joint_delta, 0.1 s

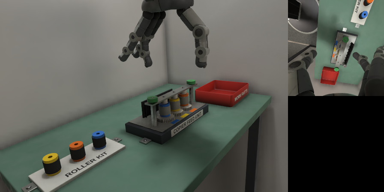R joints 0 17 -4 101 -19 73 -48, 573 -36 202, 0 0 -100, 93 37 0, 116, tips 0 -74 176, 30 122 160, 0 65 178, -30 122 160. Torso joints 687. Camera 180 319 276, 79 -54 -30, -58 -81 -9

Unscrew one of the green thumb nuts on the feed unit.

R478509460493514494725482t500508500i500503497m500488500r500503497
